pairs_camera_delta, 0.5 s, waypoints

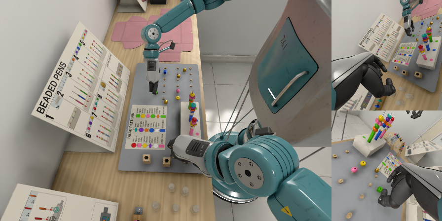R -44 -95 803, 1 55 83, -5 83 -55, 13, tips 17 27 107, 17 67 107, 7 43 74. L 54 124 454, 1 55 83, 85 44 -30, 13, tips 17 -27 106, 17 -66 107, 6 -44 74. Base. Camera 660, -1 -55 -84

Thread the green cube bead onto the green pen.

R: position x=+0 y=+18 z=+30 rotation rx=-1.1 ry=-0.8 rz=-0.1 grip=+1 thumb thumb_x=+0 thumb_y=+0 thumb_z=+0 index index_x=+0 index_y=+0 index_z=+0 middle middle_x=+0 middle_y=+0 middle_z=+0 | L: position x=+0 y=+0 z=+0 grip=+1 thumb thumb_x=+0 thumb_y=+0 thumb_z=+0 index index_x=+0 index_y=+0 index_z=+0 middle middle_x=+0 middle_y=+0 middle_z=-1
